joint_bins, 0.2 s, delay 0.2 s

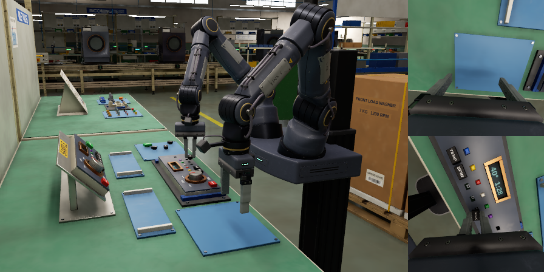R joints -10 42 12 112 -43 43 -18, 401 -75 883, 0 -1 -100, 96 -27 0, 17. L joints 26 28 -3 93 -22 50 -15, 439 435 920, 0 0 -100, 1 -100 0, 110. Torso joints 537. Base. Camera 795 1245 1302, -31 -92 -24, -95 32 1

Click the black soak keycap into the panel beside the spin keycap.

123 135 131 121 126 131 122 20 128 128 128 128 128 128 128 255 128 128 128 128
